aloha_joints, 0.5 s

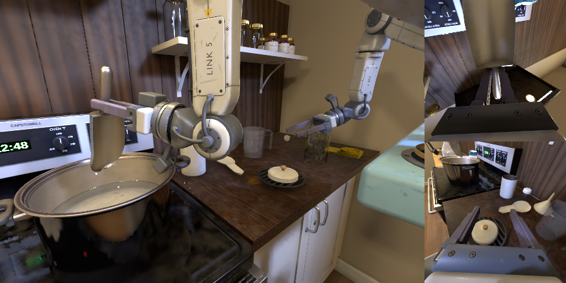R joints 32 51 125 90 71 4, 692 -173 187, 53 78 -32, 83 -56 0, 70. L joints 29 46 135 0 -101 0, 746 445 325, 86 48 17, -49 87 1, 16. Torso joints 883. Camera 307 516 355, 76 -59 -27, -61 -79 -1
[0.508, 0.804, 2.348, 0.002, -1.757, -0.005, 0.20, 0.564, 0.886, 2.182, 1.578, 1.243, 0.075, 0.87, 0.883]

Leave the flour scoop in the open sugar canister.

[0.486, 0.516, 2.194, 0.007, -0.954, -0.006, 0.00, 0.564, 0.886, 2.182, 1.578, 1.243, 0.075, 0.87, 0.883]
